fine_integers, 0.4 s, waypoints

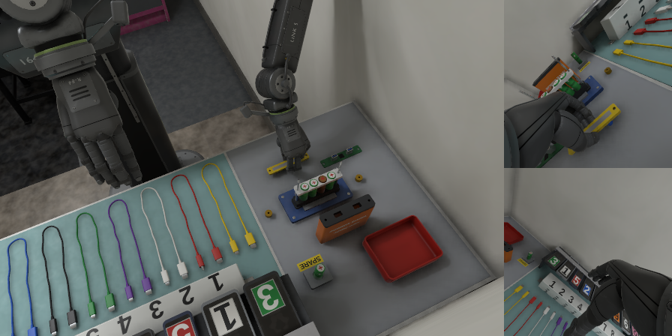R 469 75 379, 0 0 -100, 100 0 0, 81, tips 13 -10 103, 18 89 104, 3 90 105, -11 90 102, -24 88 86. L 388 372 21, 0 0 -100, -100 0 0, 13, tips 13 -27 104, 19 -53 105, 5 -53 105, -8 -36 47, -18 -35 43. Base. Camera 805 147 774, -50 16 -85, 39 92 -6
46868,7466,37910,-22209,-22200,51,8060,1253,-1035,10329,1775,8899,10427,330,8962,10528,-1055,8990,10218,-2367,8784,8576,38836,37183,2104,22252,-22175,-58,1328,1290,-2677,10426,1947,-5268,10519,518,-5263,10506,-807,-3573,4732,-1830,-3503,4272,0,0,0

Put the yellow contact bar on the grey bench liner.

46850,7452,37921,-22212,-22197,29,8060,1252,-1034,10329,1776,8898,10428,330,8961,10528,-1055,8989,10218,-2367,8783,8577,38835,37222,1909,22268,-22173,-79,1992,1274,-2383,10455,1963,-5693,10522,521,-5536,10516,-810,-3539,4733,-1805,-3506,4266,-1,-6,-4
